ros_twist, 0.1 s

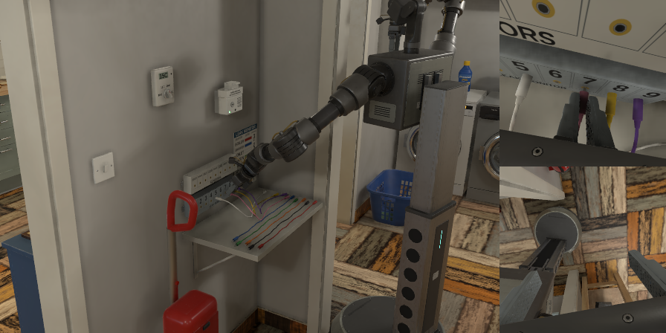R 277 -252 666, 0 0 -100, 34 -94 0, 110. L 547 516 105, 61 17 -77, 26 -96 -1, 10. Base. Camera -1026 1898 966, 68 -65 -34, -69 -73 0

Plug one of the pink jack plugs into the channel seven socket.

right_twist: {linear: {x: 0.000, y: 0.000, z: 0.000}, angular: {x: 0.00, y: 0.00, z: 0.00}}
right_gripper: {position: 0.110}
left_twist: {linear: {x: 0.025, y: 0.011, z: 0.002}, angular: {x: 0.00, y: 0.00, z: 0.00}}
left_gripper: {position: 0.000}
cmd_vel: {linear: {x: 0.000, y: 0.000}, angular: {z: 0.00}}
